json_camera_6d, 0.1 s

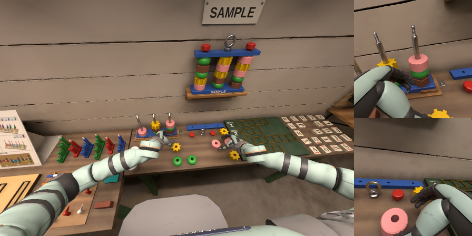R 253 138 662, -52 38 77, 42 -67 61, 62, tips 13 2 105, 18 77 106, 4 76 106. L -44 114 637, 52 38 77, 41 68 -61, 63, tips 13 -1 105, 18 -77 105, 3 -77 105. Base. Head -6 46. Camera 633, 0 -67 -74
{"right": {"position": [0.253, 0.138, 0.662], "rotation": [-0.745, -0.639, -0.192, 0.417, -0.670, 0.615], "gripper": 0.062, "thumb": [0.013, 0.002, 0.105], "index": [0.018, 0.077, 0.106], "middle": [0.004, 0.076, 0.106]}, "left": {"position": [-0.044, 0.114, 0.637], "rotation": [0.749, -0.634, -0.193, 0.414, 0.675, -0.610], "gripper": 0.063, "thumb": [0.013, -0.001, 0.105], "index": [0.018, -0.077, 0.105], "middle": [0.003, -0.077, 0.105]}, "base": [0.000, 0.000, 0.000], "head": [-0.101, 0.798]}

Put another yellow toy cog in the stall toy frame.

{"right": {"position": [0.253, 0.138, 0.662], "rotation": [-0.745, -0.639, -0.192, 0.417, -0.670, 0.614], "gripper": 0.062, "thumb": [0.013, 0.002, 0.105], "index": [0.018, 0.077, 0.106], "middle": [0.004, 0.077, 0.106]}, "left": {"position": [-0.033, 0.144, 0.645], "rotation": [0.771, -0.595, -0.227, 0.350, 0.694, -0.629], "gripper": 0.063, "thumb": [0.013, -0.002, 0.105], "index": [0.018, -0.077, 0.105], "middle": [0.003, -0.077, 0.105]}, "base": [0.000, 0.000, 0.000], "head": [-0.101, 0.798]}
